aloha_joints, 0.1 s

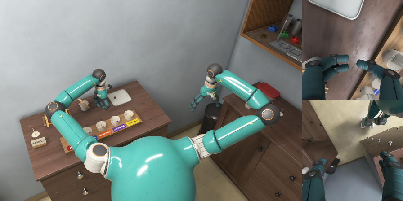R joints 55 132 -3 120 -40 98 126, 283 -336 209, 0 0 -100, 0 100 0, 126, tips 0 -75 146, 12 74 147, -12 74 147. L joints 108 65 -69 94 -78 100 -89, 510 209 59, -6 3 -100, -80 -61 3, 15, tips 0 17 130, 12 -16 131, -12 -15 130. Torso joints 431. Base. Camera -545 149 1099, 71 -16 -69, -19 -98 4
[1.876, 1.139, -1.199, 1.634, -1.357, 1.753, -1.552, 0.12, 0.000, 0.017, 0.130, 0.012, -0.016, 0.131, -0.012, -0.015, 0.130, 0.953, 2.304, -0.057, 2.094, -0.699, 1.713, 2.193, 1.00, 0.000, -0.075, 0.146, 0.012, 0.074, 0.147, -0.012, 0.074, 0.147, 0.431, 0.000, 0.000, 0.000]

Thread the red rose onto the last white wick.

[1.896, 0.991, -1.222, 1.422, -1.418, 1.732, -1.573, 0.12, 0.000, 0.017, 0.130, 0.012, -0.016, 0.131, -0.012, -0.015, 0.130, 0.954, 2.303, -0.058, 2.093, -0.699, 1.714, 2.193, 1.00, 0.000, -0.075, 0.146, 0.012, 0.074, 0.147, -0.012, 0.074, 0.147, 0.431, 0.000, 0.000, 0.000]
